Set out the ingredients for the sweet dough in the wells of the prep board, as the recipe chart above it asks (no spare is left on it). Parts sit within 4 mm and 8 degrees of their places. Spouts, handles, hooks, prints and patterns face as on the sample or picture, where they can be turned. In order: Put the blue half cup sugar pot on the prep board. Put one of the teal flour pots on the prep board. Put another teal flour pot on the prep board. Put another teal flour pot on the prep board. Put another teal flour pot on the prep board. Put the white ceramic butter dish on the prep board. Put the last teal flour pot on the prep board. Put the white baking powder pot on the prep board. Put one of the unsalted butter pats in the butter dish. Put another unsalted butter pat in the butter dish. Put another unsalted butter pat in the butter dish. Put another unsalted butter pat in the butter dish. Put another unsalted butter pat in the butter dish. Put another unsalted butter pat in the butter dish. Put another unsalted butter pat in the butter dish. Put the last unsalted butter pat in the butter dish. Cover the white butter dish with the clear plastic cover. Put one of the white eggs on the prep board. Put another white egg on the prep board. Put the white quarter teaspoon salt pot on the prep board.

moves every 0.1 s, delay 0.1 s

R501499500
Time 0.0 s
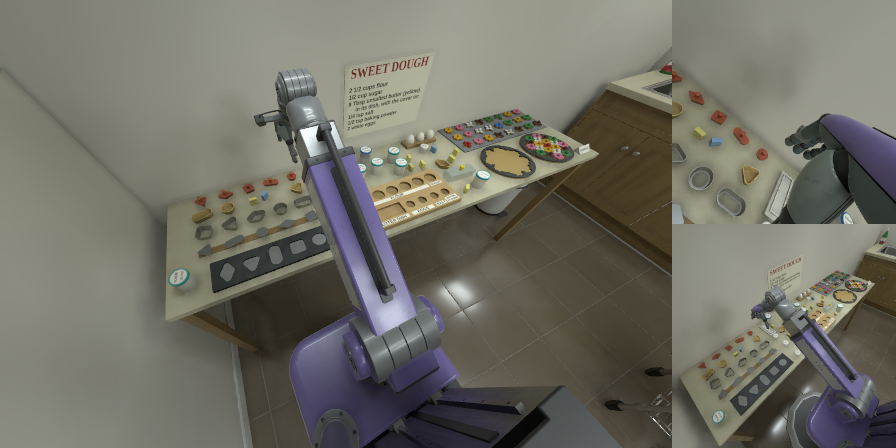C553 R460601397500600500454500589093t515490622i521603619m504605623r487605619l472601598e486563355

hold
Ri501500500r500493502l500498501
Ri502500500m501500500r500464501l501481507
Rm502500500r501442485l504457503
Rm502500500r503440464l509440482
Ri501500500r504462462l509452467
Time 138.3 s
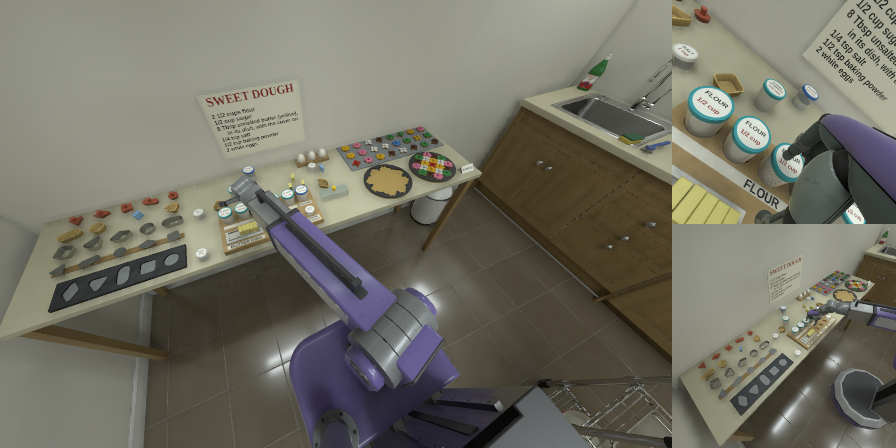C553 R417675404500600499463501593036t515509622i515585623m506535583r492532577l482532569e447624362

R536499548501504500500m500501502
R537499549501504500500
R536499549500504500500m500500501
R536499548500504500500
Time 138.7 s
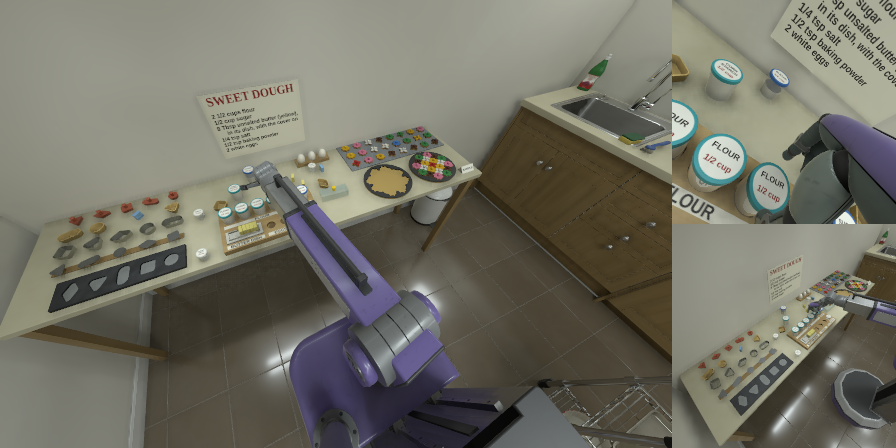C553 R431675424500600499468500595036t515510622i515585623m506536586r492531578l482532570e457624378

R536499548501504500500
R537499548501504500500
R536499548501504500500
R535500547501503500500
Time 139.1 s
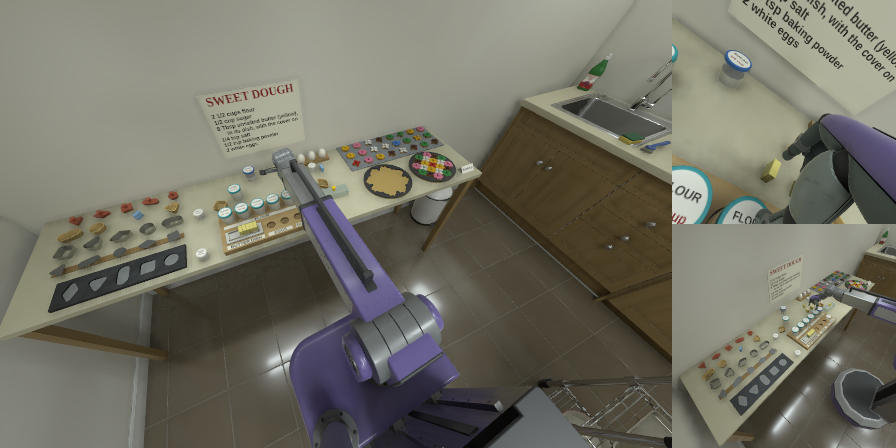C553 R445676443500600499473501596036t515510622i515585623m506536587r492531578l482532570e467624395

R531508541501503500500
R526517533
R516522520500502500500
R507520508
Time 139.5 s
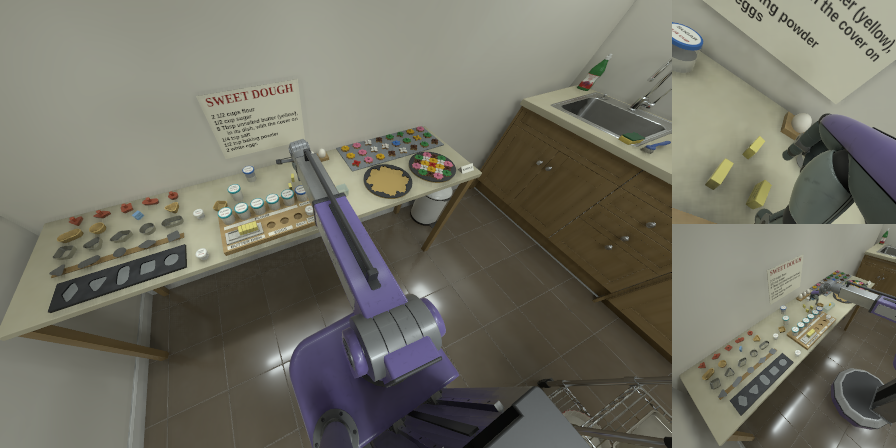C553 R457679460500600500477500597036t515510622i515585623m506536587r492531578l482532570e476627410

R502512501
hold
R501500499
hold
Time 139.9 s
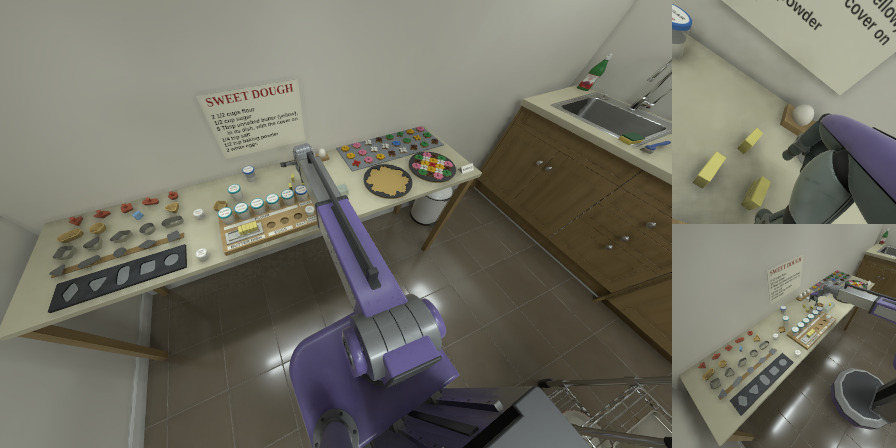C553 R459685462500600499478501598036t515510622i515585623m506536587r492531578l482532570e477632412

hold
hold
hold
R500499498
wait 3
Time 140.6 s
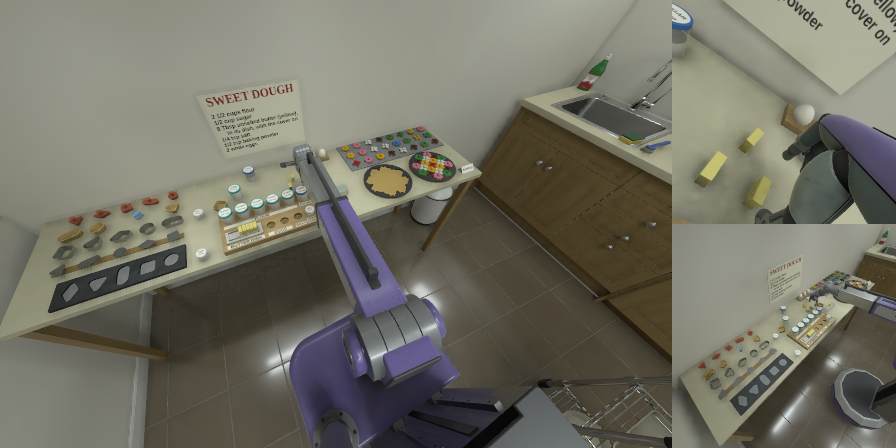C553 R459685462500600499478500598036t515510622i515585623m506536587r492531578l482532570e477632412

R501510500501500500500t500501500i500498500
R501520499t500505499i500495500
R501526499t500508500i500492500
R501522499t500510500i500490500
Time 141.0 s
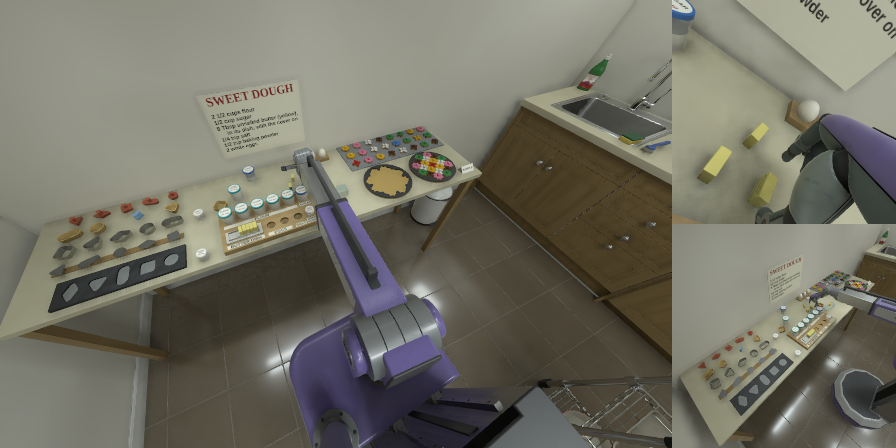C553 R459690462500600500478500598031t515513622i515581623m506536587r492531578l482532570e477636412

R502516500t500508500i500489500
R501508500t500506500i500490500
R501503499t500504500i500496500
Rt500504500i500496500
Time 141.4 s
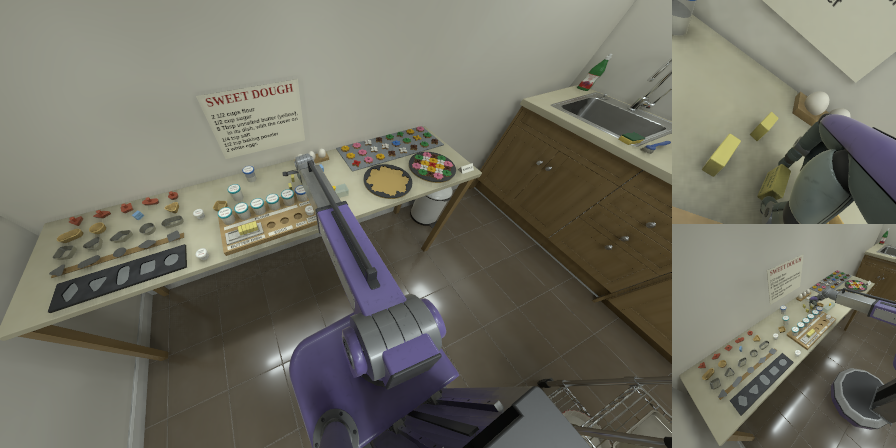C553 R459696462500600500478500598015t515522622i515569623m506536587r492531578l482532570e477642412

hold
Rt500500499i500498500
Rt500505498i500494499m500500499r500499499l501500499
R501498500t501508498i501491499m500498496r500499496l501499497
R501490500l502499496
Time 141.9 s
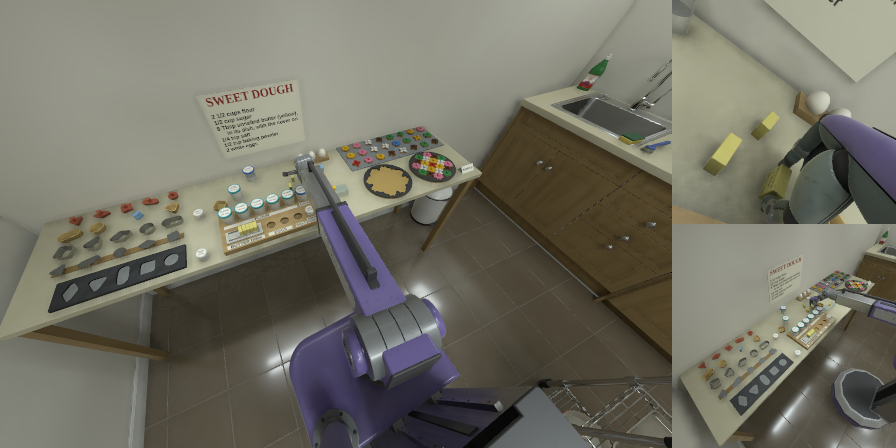C553 R459696462500600500478500598014t515523622i515567623m506536586r492531578l482532570e477642412

R500480499m500498496r500499496l502499496
R498466496499499499500t500508498m500498496r500499496l502500496
R495456491i501494499m500498496r500499496l501499496
R487454481498498499500m500499496r500499496l501500497
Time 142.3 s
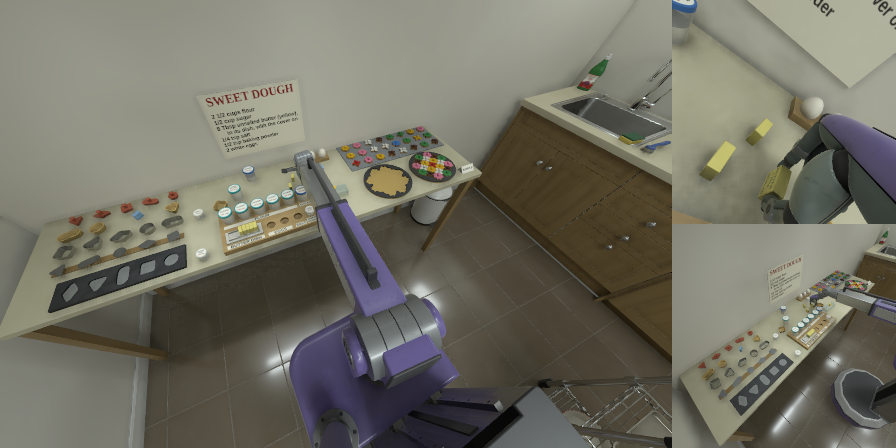C553 R458690461500600500478500597011t515523622i516565623m506534582r492530574l483531565e477636412

R478460470497498500500m500499496r500499496l501500497
R470470461497497500500m500499496r500499496
R466481455497497499500
R464491453496497499500m500500497r500500496l500501499
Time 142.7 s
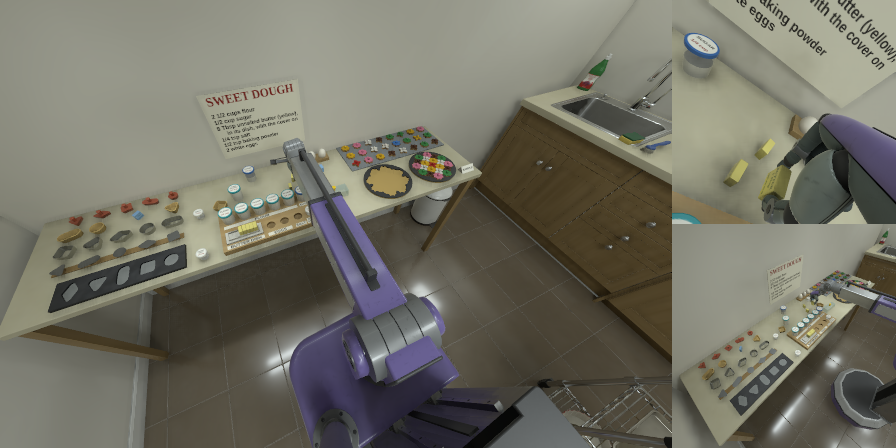C553 R450674451501600497475503597010t515523622i516566623m506532577r492529569l484530561e471622403

R463495452496497499500
R463498452496497499500
R464499452496496499500
R463500452496496500500
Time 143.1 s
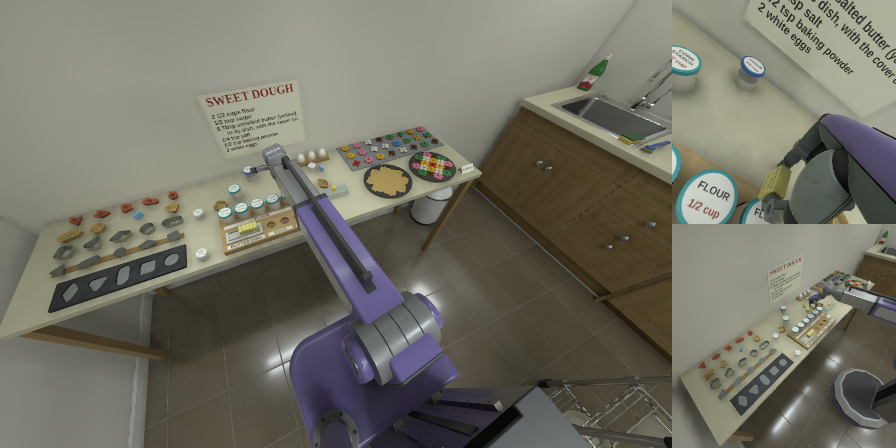C553 R436672432503600493471508595011t515523622i516566623m506532574r492529567l483531559e459619389

R464500452496497500500
R464499453496497499500
R464499452496497499500
R463499452496497499500
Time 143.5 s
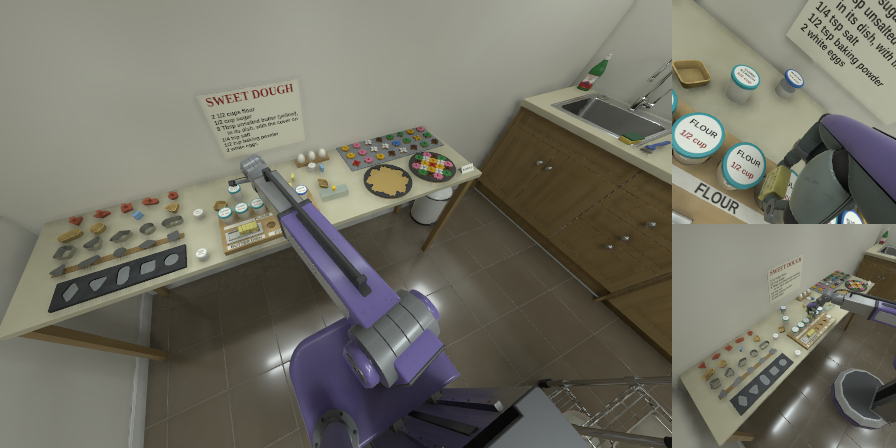C553 R421672414505599488467513594011t515523622i516566623m507532574r492529567l483531559e447618375

R464500452496497499500t501508499i500494499m500500499r499500497
R464501453496497499500
R466503455497497500500
R472513462497497500500
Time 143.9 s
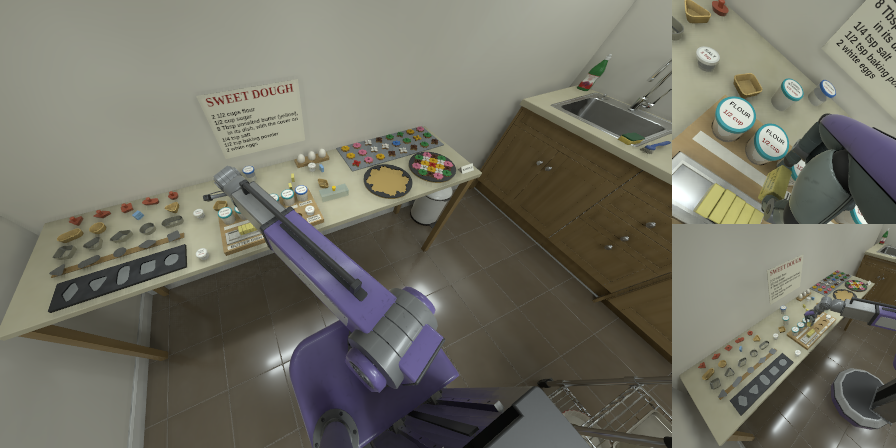C553 R406672395507598484464518592011t515523622i515565623m507532573r492529566l483531559e435618361

R480522472
R489526486498499500500
R497522495
R501513499
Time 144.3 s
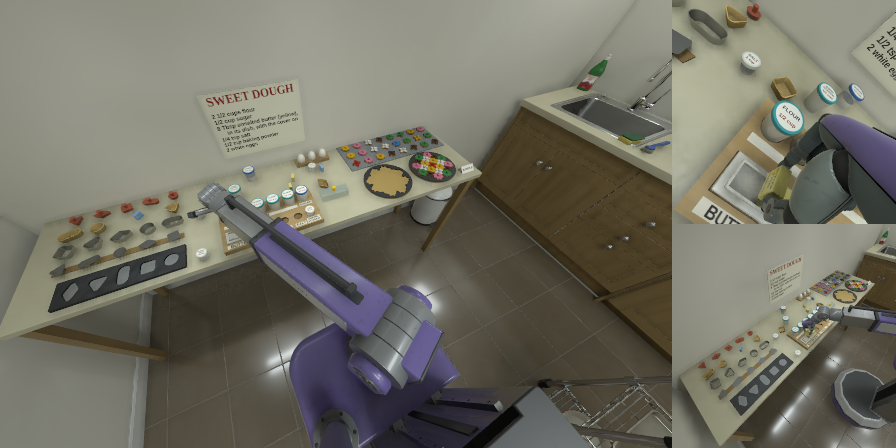C553 R397680383509598481461520590011t515523622i515565623m507532573r492529566l483531558e427624353

hold
hold
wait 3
R502499501
hold
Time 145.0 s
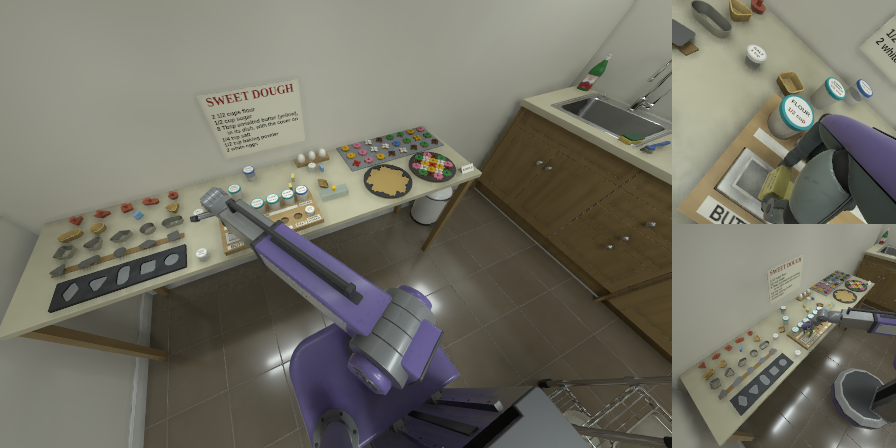C553 R397683383508598481461521590011t515523622i515565623m507532573r492529566l483531558e427627353

hold
hold
R503502501
R504506503
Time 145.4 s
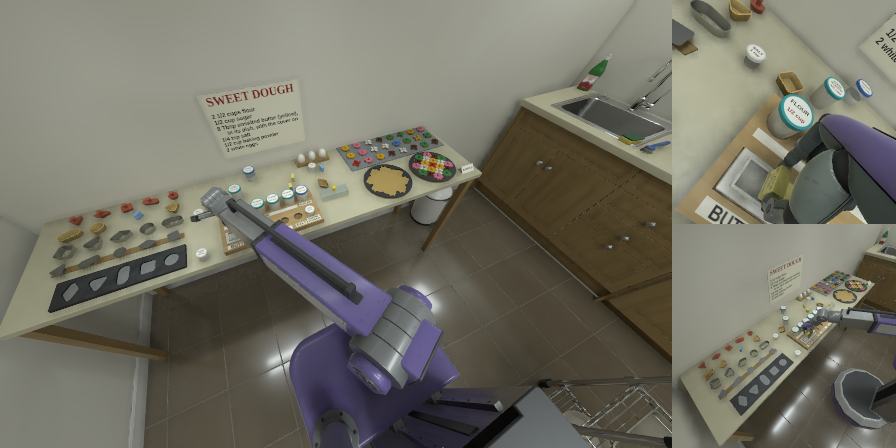C553 R397683383508598481461521590011t515523622i515565623m507532573r492529566l483531558e427627353

R503508503
R502506502502501501500
R502504499508501503500
R503503496513500506500
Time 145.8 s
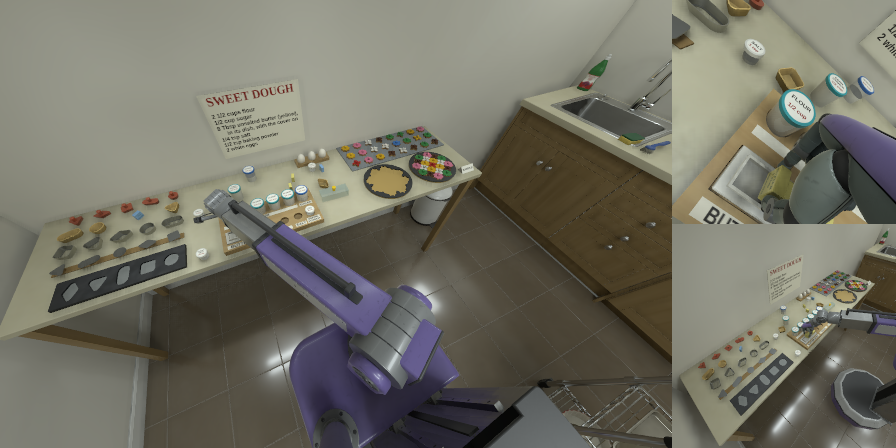C553 R398686384508598483462519590011t515523622i515565623m507532573r492529566l483531558e428629354

R504504495513500506500
R504503496510500505500
R503502498506500503500
hold
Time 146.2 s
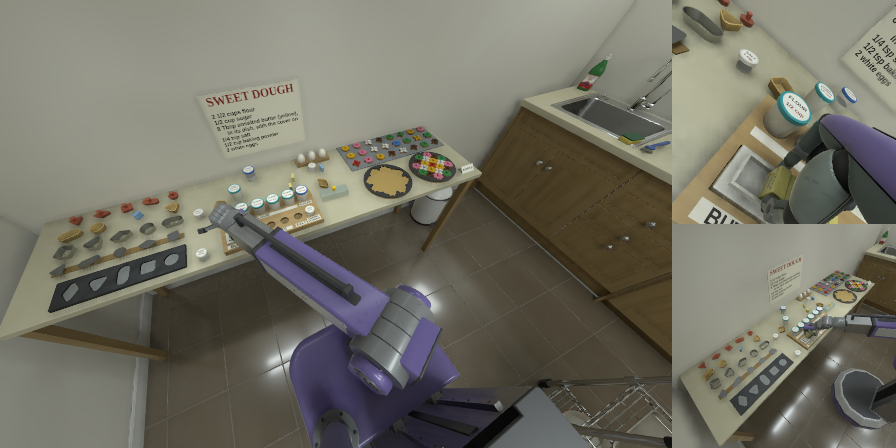C553 R399688383501600498461502592011t515523622i515565623m507532573r492529566l483531558e432634345

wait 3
R501499500t501507498i500497499r500500499
R501498500t500502500i500499500l500500501
Rt500499500i500501500r500500499l500500499
Rr499500500l501500500
Rt500499500r499500500l501500500
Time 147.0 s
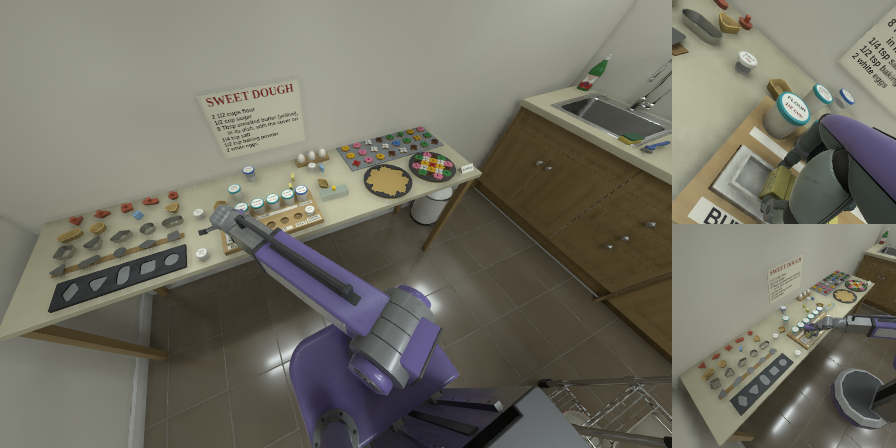C553 R399688383500600499461501592012t515522623i515566623m507532573r492529566l483531558e433634344

R501498500t500499500i500501500r500501500l500500501
R501491500t500497500i500503500r500500499
R502481501t500494499i500509500m500501503r500500503l500500504
R506471509500501500500t500492499i500512500m500502507r500502505l500501505
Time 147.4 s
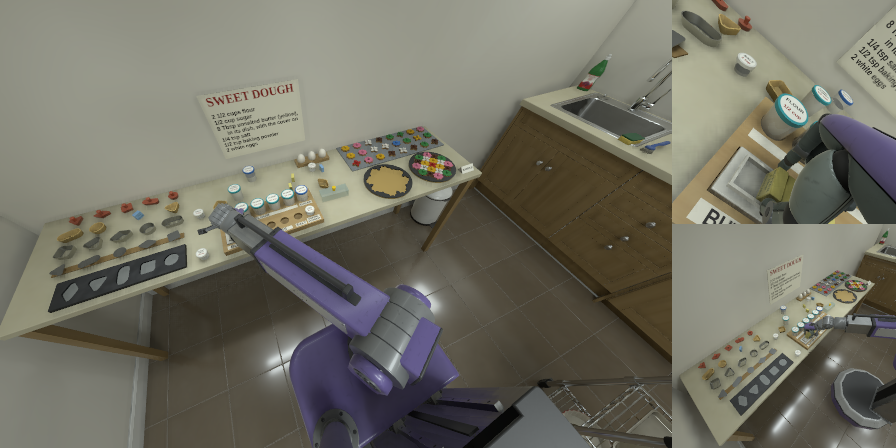C553 R399686383500600499461501592016t515519623i515568623m507532573r492529567l482531559e433633344

R512466521500502500500t500491500i500513500m500501506r500501506l500501508
R520474537500503500500t500492500i500511499m500501503r500502505l500501505
R525487548501504500500t500496500m500501503
R528496554501505500500t500499500i500503500m500501503r500501503l500501502
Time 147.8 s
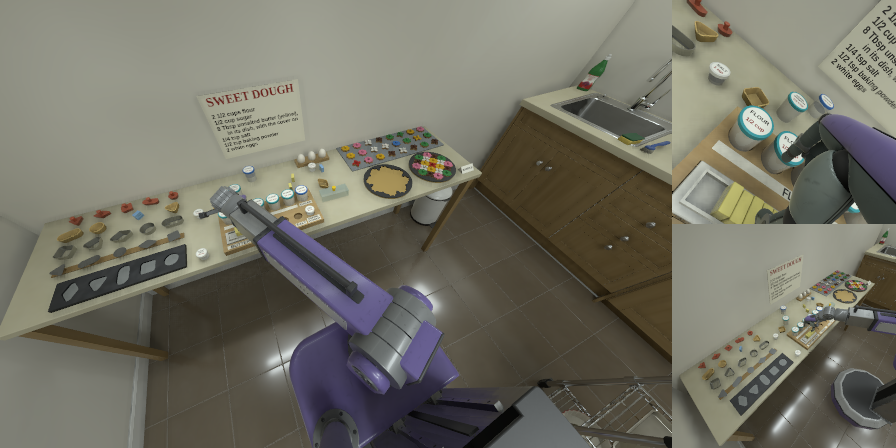C553 R404676393500600499464501593034t515509622i515583623m507534579r492531574l482532566e436624351

R529498556501505500500t500501500m500502507l500501502
R529499556500505500500r500500503l500500504
R529499556500505500500t500501500l500500504
R529499556501506500500
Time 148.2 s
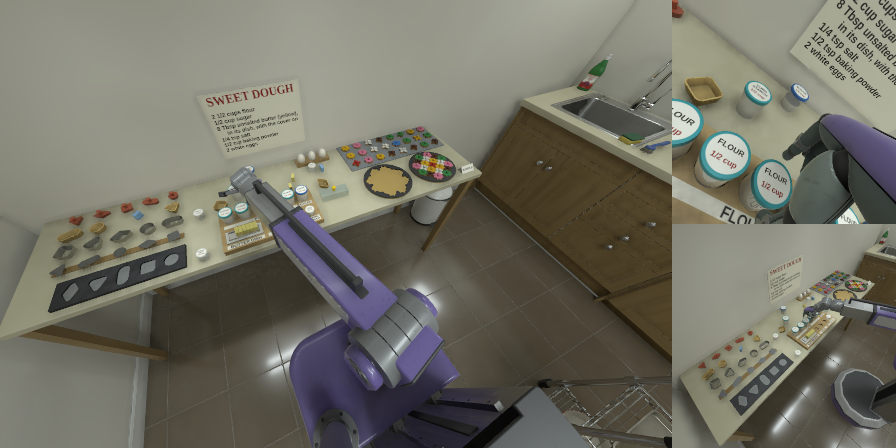C553 R416675418500600499471501596036t515510622i515585623m507536586r492531578l482532570e444623374

R529499555501506500500
R530499555501506500500
R530498555501506500500
R529498555501506500500
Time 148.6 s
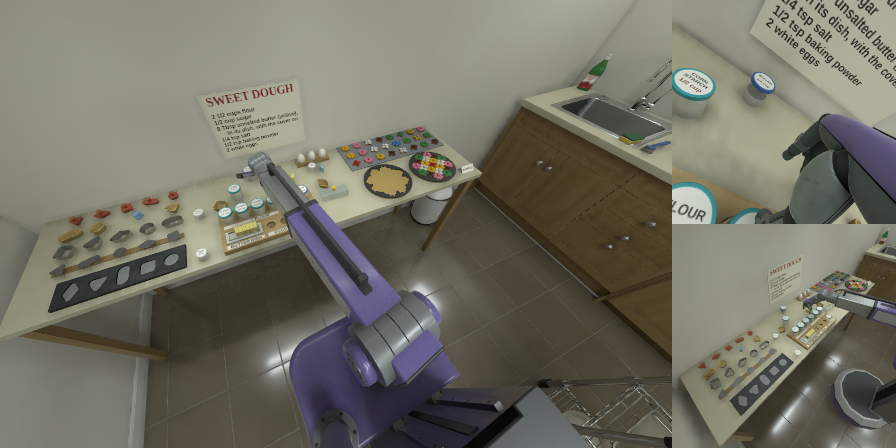C553 R426675437500600499478501597035t515510622i515585623m507536587r492531578l482532570e449624388

R529499555501505500500
R529499555501505500500
R529500554501505499500
R526507549501504499500
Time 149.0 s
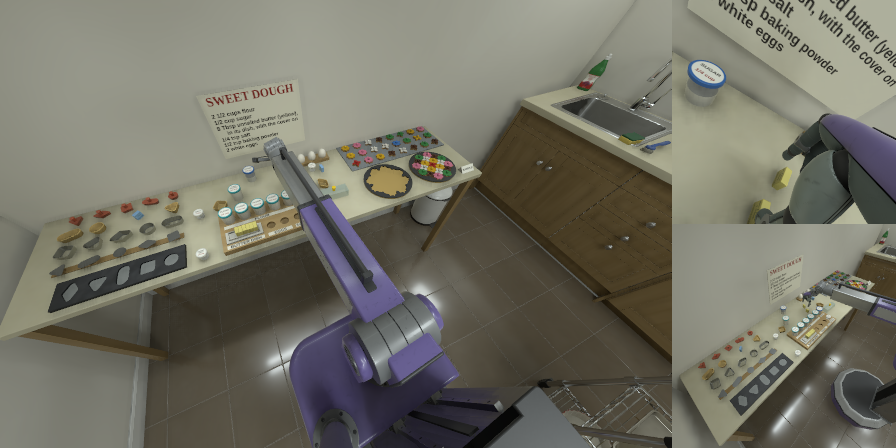C553 R437675459500600499485501599035t515510622i515585623m507536587r492531578l482532570e456624408

R521516540501503500500
R514521525501502500500
R507520510
R503513501501501500500
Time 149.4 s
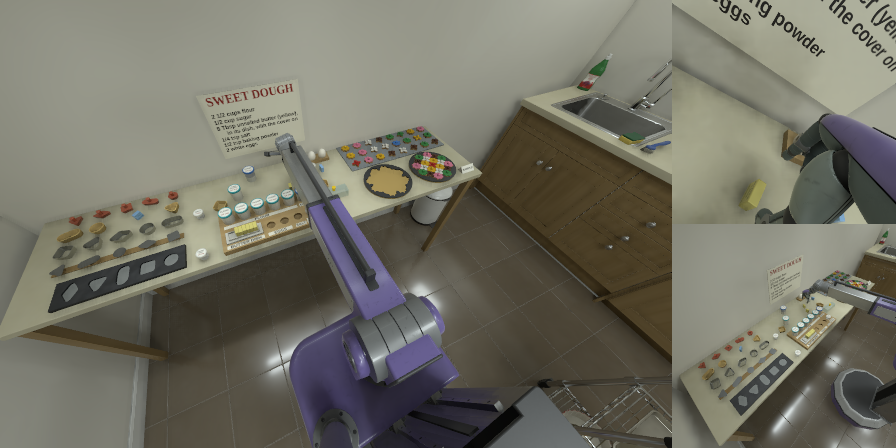C553 R444682473500600500488500599035t515510622i515585623m507536587r492531578l482532570e461628423

R501505500
hold
hold
hold
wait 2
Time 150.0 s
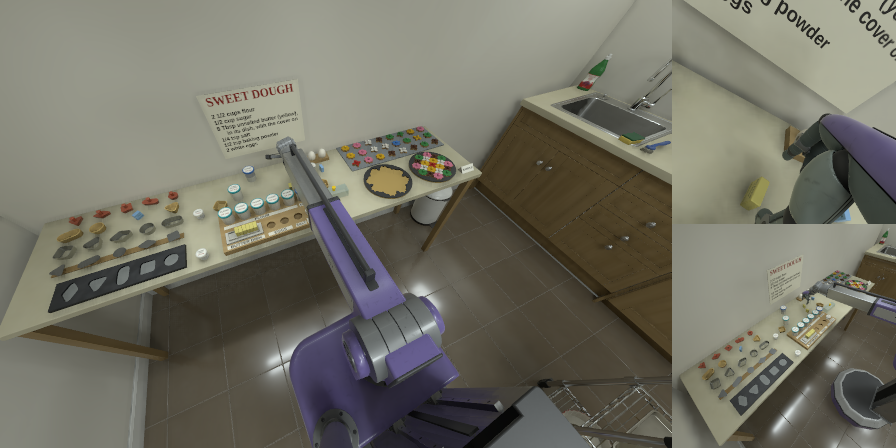C553 R444684474500600501489500599035t515510622i515585623m507536587r492531578l482532570e461632423

R500499498
hold
hold
hold
R502510500499499500500i500498500
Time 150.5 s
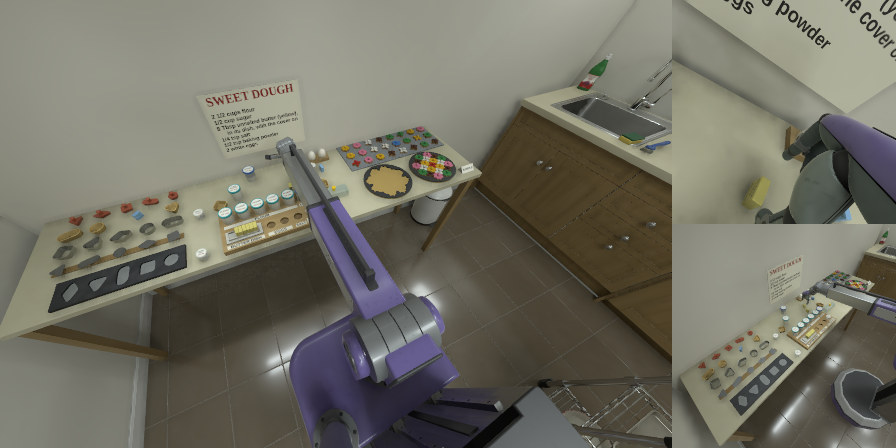C553 R444684473500600501489500599035t515510622i515585623m507536587r492531578l482532570e461632423

R502521500t500504500i500495500
R502527500t500508500i500492500
R501523499500499501500t500510500i500490500
R501515499t500508500i500489500
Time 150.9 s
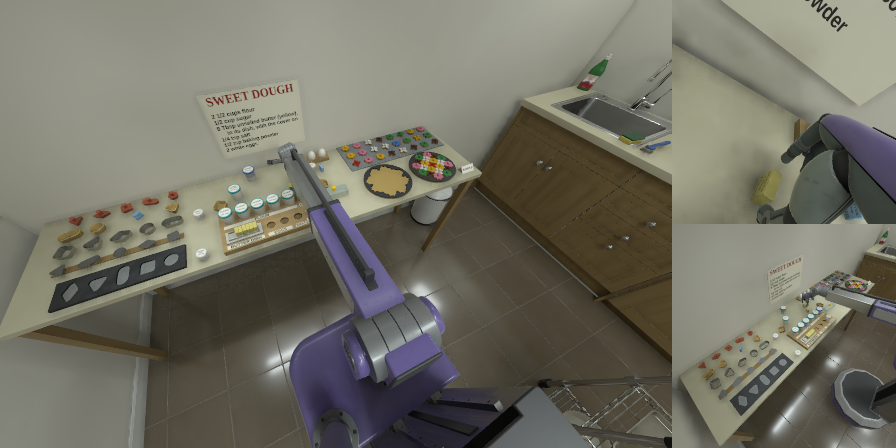C553 R445693473500600500488500599024t515517622i515577623m507536587r492531578l482532570e462640424

R501509499t500506500i500490500
Rt500505500i500496500
Rt500505500i500496500
R501499499t500503500
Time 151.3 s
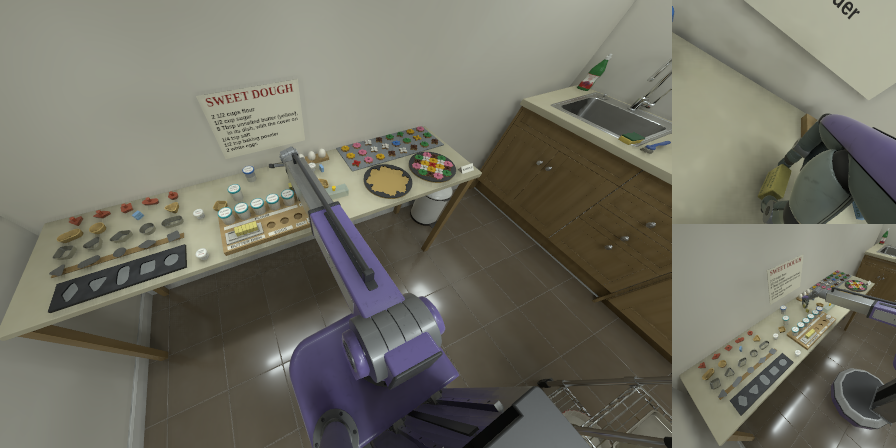C553 R445696473500600499487500599014t515523622i515568623m507536587r492531578l482532570e462642424

Rt500501499i500496499
Rt500505498i500492499m500499498r500499497l501500498
R500498500t501507498i501491499m500498496r500499496l501499496
R500490500t501508498m500498496r500499496l502499496
R500479499t501509498m500498496r500499496l502499496
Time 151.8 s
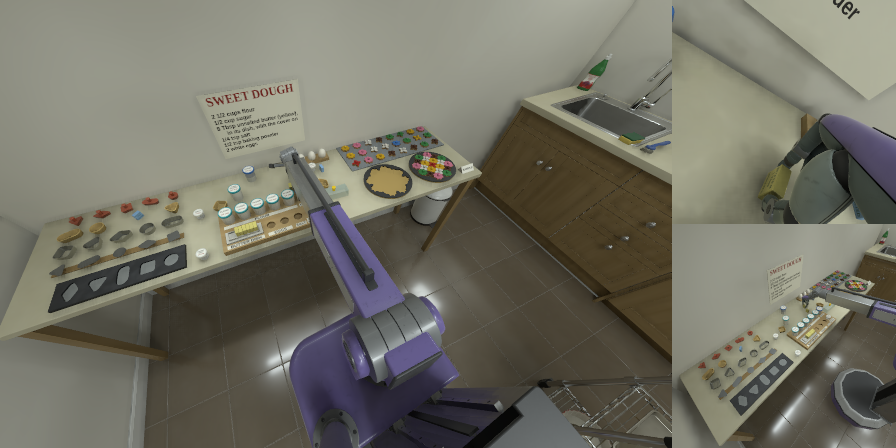C553 R445696473500600499487501599012t515523622i515566623m507535584r492531576l482532568e462642424

R499464495501499500500t500508498m500498496r500499496l501499496
R496454489502498500500m500499496r500499496l501499496
R489453476502497500500m500499496r500499496l501500497
R482460463502497500500m500499496r500499496l501500497
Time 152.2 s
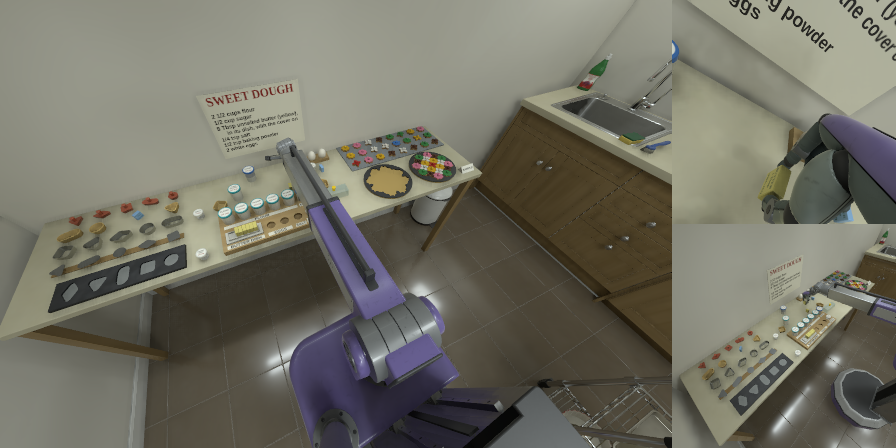C553 R443682471500600501486499599011t515523622i515565623m507533579r492529571l483530562e462632421

R476472451503496501500
R473482447503496501500m500500497r500500496l500500498
R472491444503495501500
R471496444503495501500
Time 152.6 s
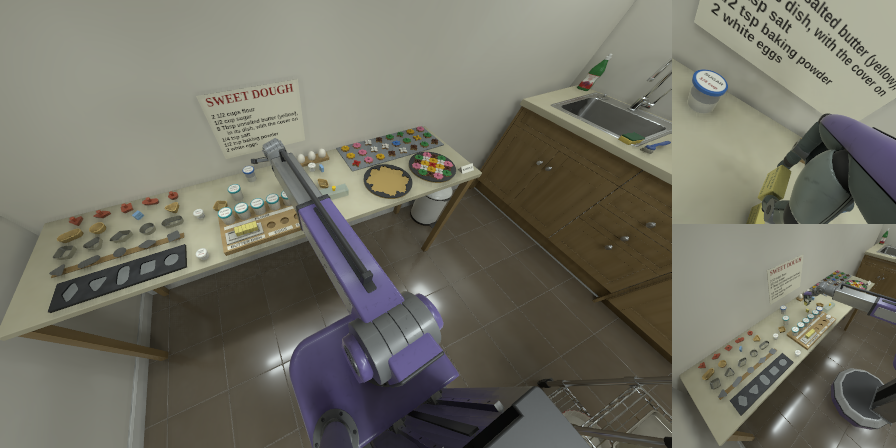C553 R433672452499600505481495598011t515523622i515565623m507532575r492529568l483530559e456622404

R471499443503495501500m500500498r500500497
R472499443503495501500
R472499443503495501500
R472499444503495501500
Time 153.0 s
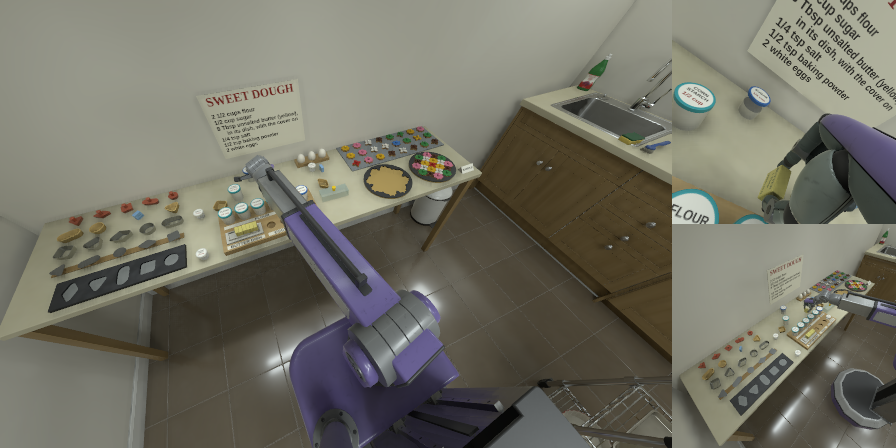C553 R421671430497599510474490596011t515523622i515565623m507533573r492529566l483530558e450623382

R472499444503495501500
R472499444503495502500
R472498444503495502500
R472499444502495502500
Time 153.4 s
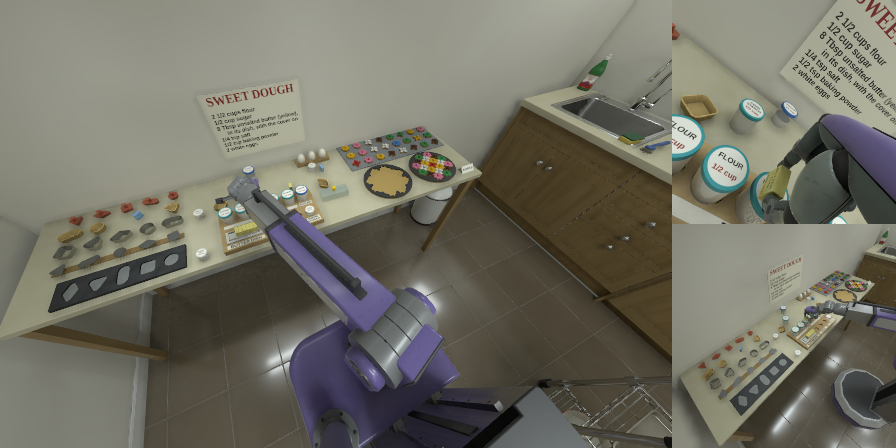C553 R408671405495599515467484593011t515523622i515565623m507533573r492529566l483530558e442625356

R472500444502496501500
R473503446502496501500
R477512454502496501500
R483521465501497501500
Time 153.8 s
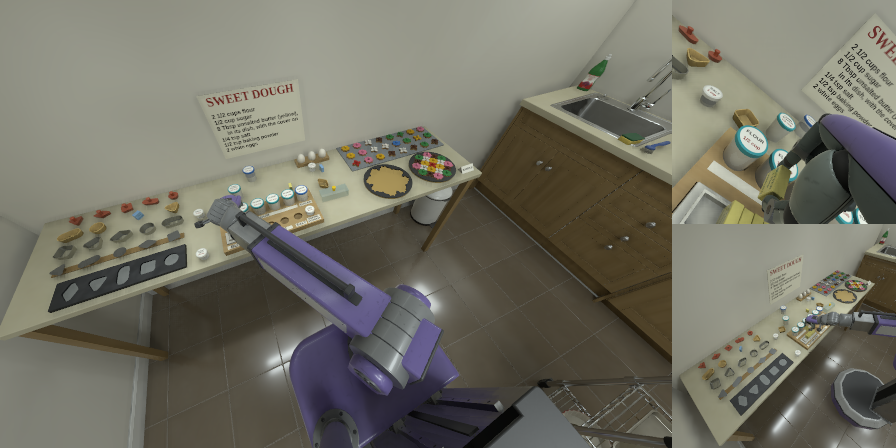C553 R398672387493598518463480591011t515523622i515565623m507533573r492529566l483530558e437626341

R491525480
R497523492
R501514499
hold
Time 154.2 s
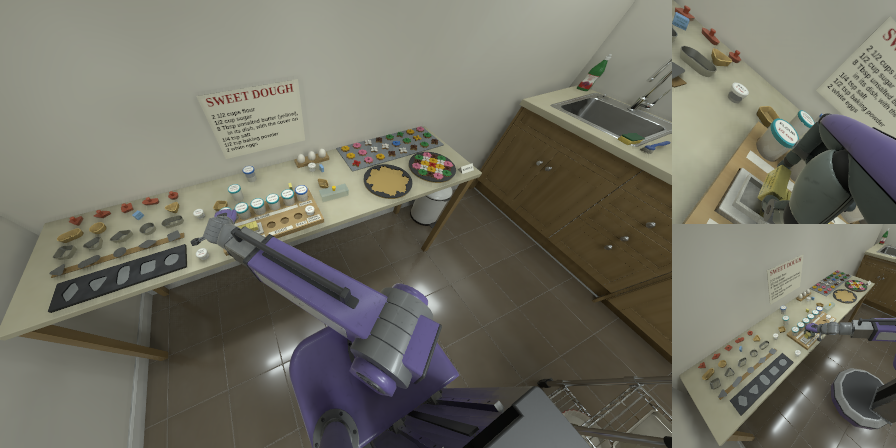C553 R395682380492598519461480590011t515523622i515565623m507533573r492529566l483530558e434634333

Rt502508499r499501498
hold
hold
hold
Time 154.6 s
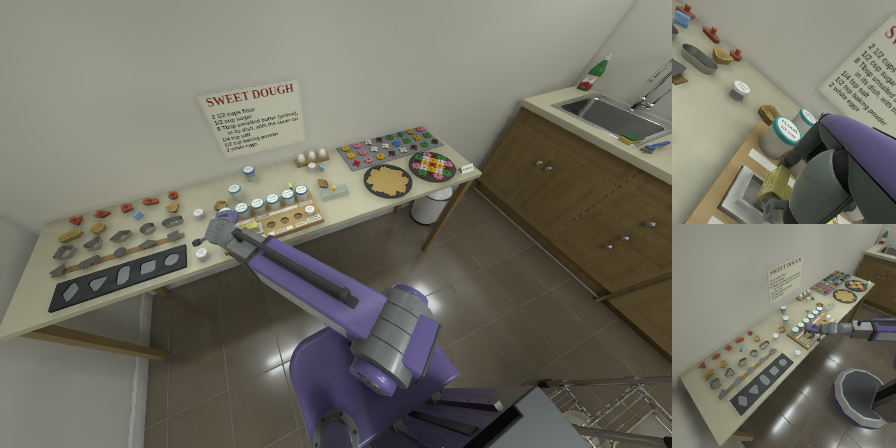C553 R395682380492598519461480590011t516523622i516565623m507533573r492529566l483530558e434635333

hold
R501499501
hold
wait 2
R503504501501498500500t500509498
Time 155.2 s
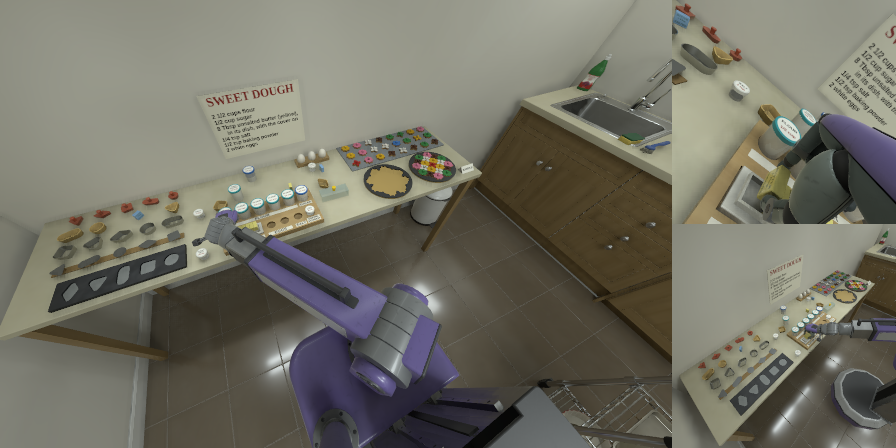C553 R395682380492598518461480590011t516523622i516565623m507533573r492529566l483530558e434635334

R505509501
R505510500500498500500
R504508500498499499500
R501505502493500497500
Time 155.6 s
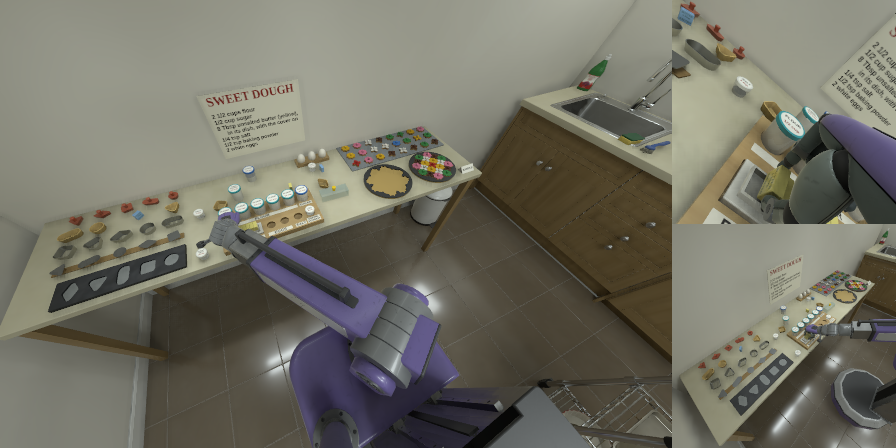C553 R396686380492598518459480589011t515523622i516565623m507533573r492529566l483530558e435638334

R500504504488500495500
R499504505487500495500
R500504505489500496500
R500502503493500497500
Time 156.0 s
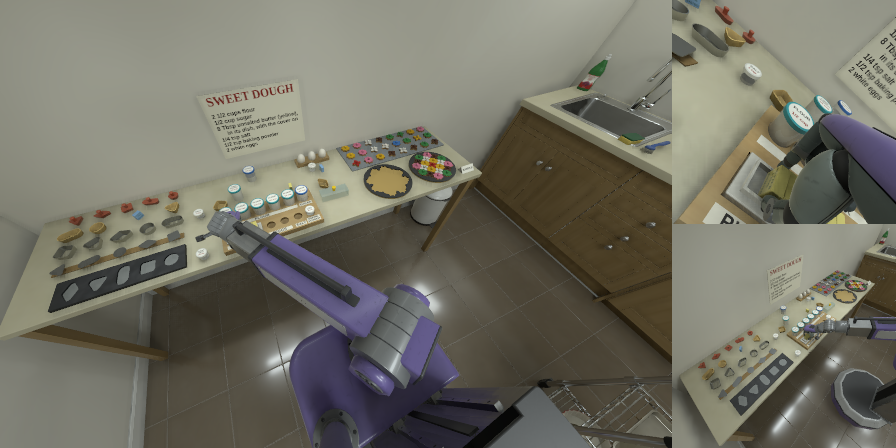C553 R396688381498600505458495591011t515523622i516565623m507533573r492529566l483530558e433636340

hold
R501499500
hold
hold
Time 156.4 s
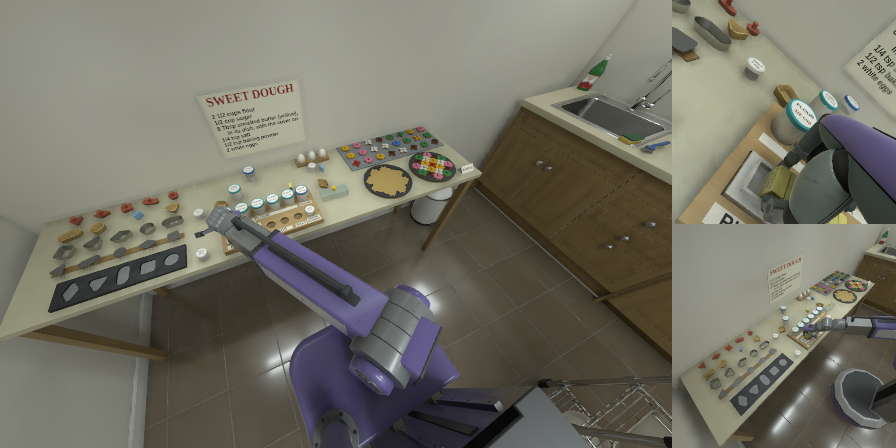C553 R396688381500600500458500591011t516523622i516565623m507533573r492529566l483530558e431634343

Rt500504499i500497499r500500499
R501498500t500501500i500501500r500499500l500499500
Rt500499500r499500500l499500500
Rr500500499l500501500
Rt500499500i500501500r500501500l501501500
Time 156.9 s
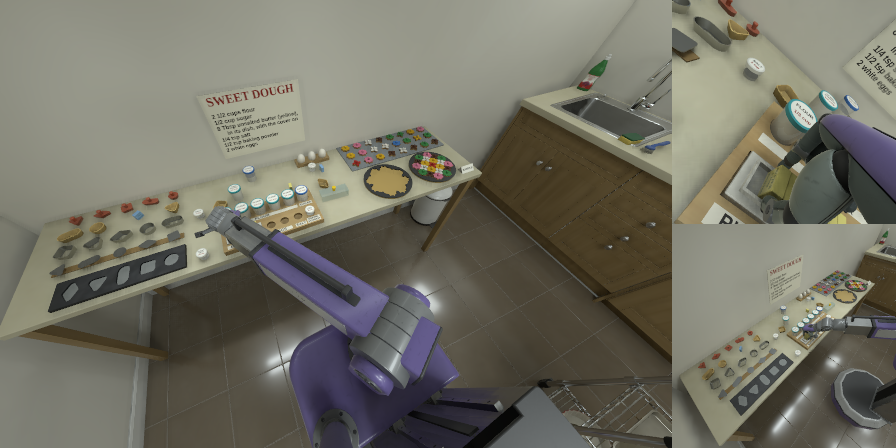C553 R396688381500600500458500591013t515521622i515567623m507533573r492529566l482530558e431634343

R501498500t500499500l501500500
R501491500t500495500i500506500m500500501l501500501
R502482501t500493500i500511500m500502505r500500505l500500502
R508471509t500491500i500513500m500502506r500500506l500499506
R515467520500501500500t500490500i500512500r500501504l500501508
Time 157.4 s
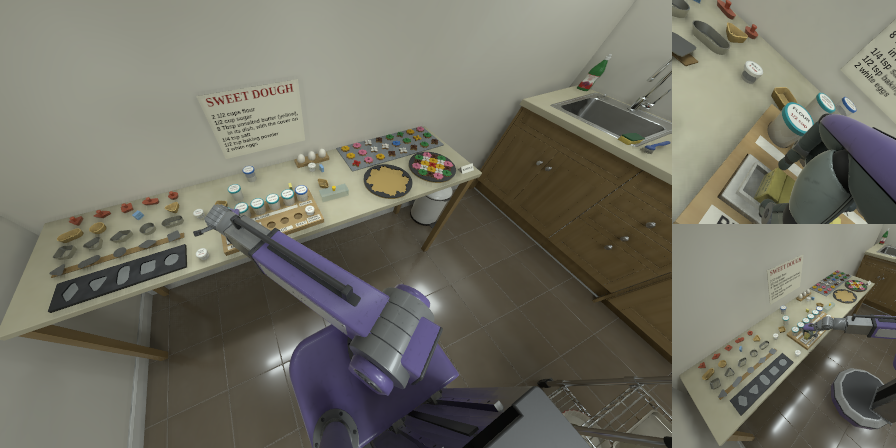C553 R396685382500600500458500591020t515517622i515572623m507533575r492530567l482531559e431632343

R523474535500502500500t500494500m500501503r499502507l500501507
R530487545500503500500m500501503r499501503l500501503
R534496551500503500500t500501500m499502507r499501503l500501502
R534498553500503500500r500500502l500501502
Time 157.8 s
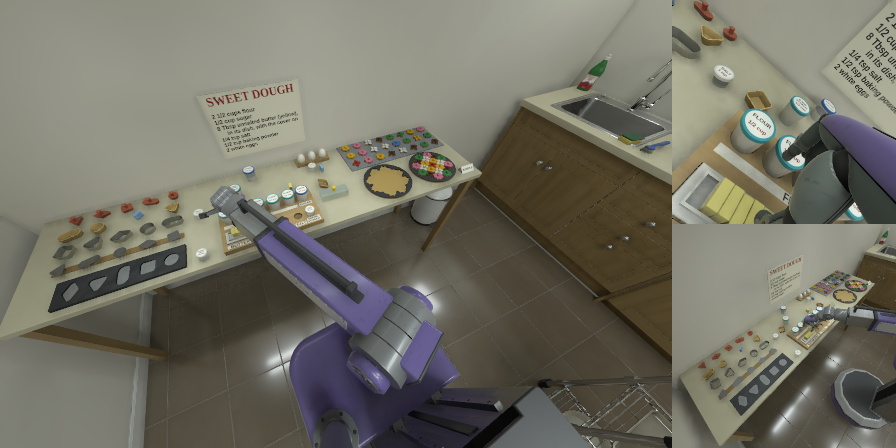C553 R403676394500600500460500592036t515509622i515584623m507535580r491531575l482531566e437624353

R534499552501503500500
R534499552501504500500r500500502l500501502
R535499552501504500500m500500501r500500501l500501503
R535499552500503500500
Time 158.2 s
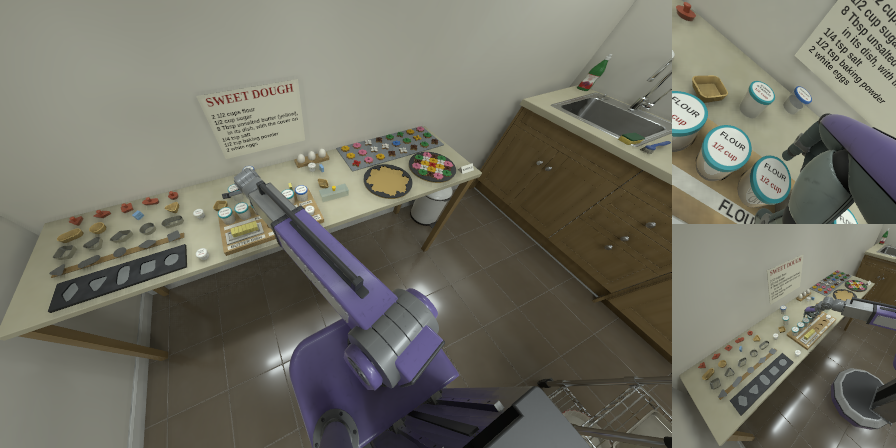C553 R417675414500600500464500593035t516510622i516584623m506536586r491531577l482532568e446624370

R534499552500503500500
R534499552501503500500
R534499551501503500500
R534500551501503500500
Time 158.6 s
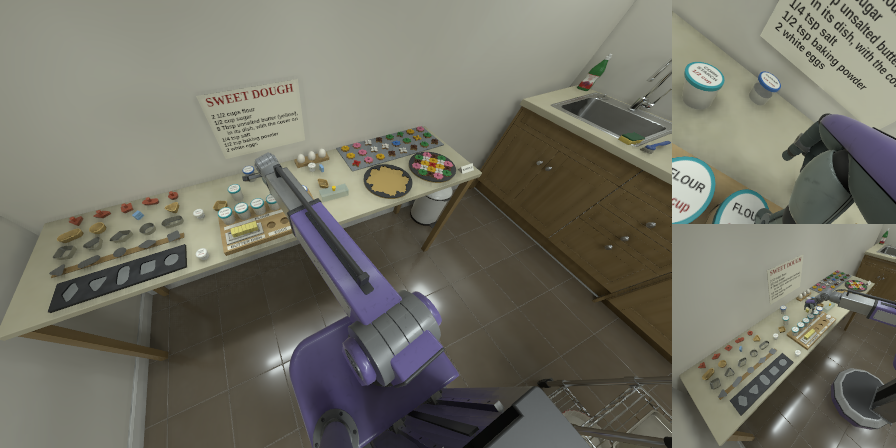C553 R430675435500600500468500595035t516510622i516584623m506536587r491531579l482533570e456624389

R530508546501503500500
R526516538
R516521523500502500500
R508520510
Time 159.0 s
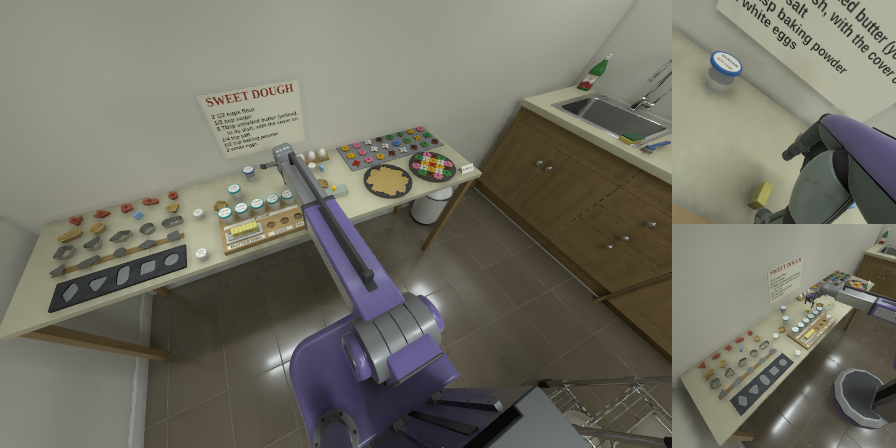C553 R441679453500600500471500596035t516510622i516584623m506536587r491531579l482533570e464627405

R502513502
R501505499501500500500
hold
hold
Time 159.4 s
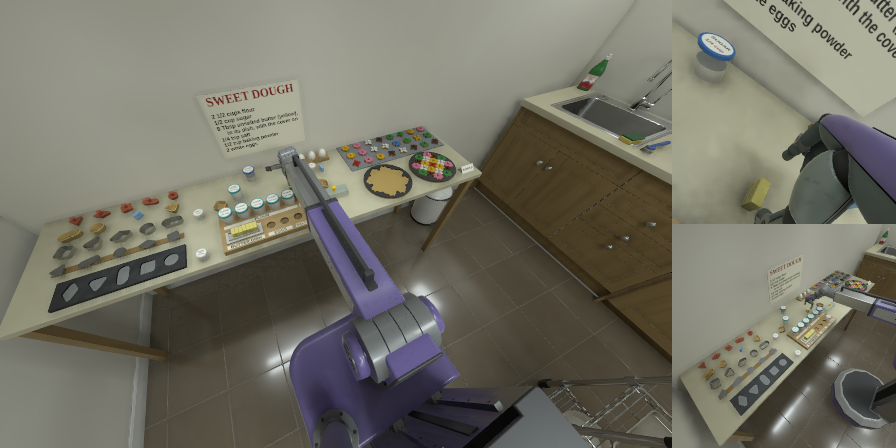C553 R443685456500600500473500596035t516510622i516584623m506536587r491531579l482533570e465632408

hold
hold
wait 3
R501510498500499500500t499503500i499497500
R502521498500498500500t499507500i499494500
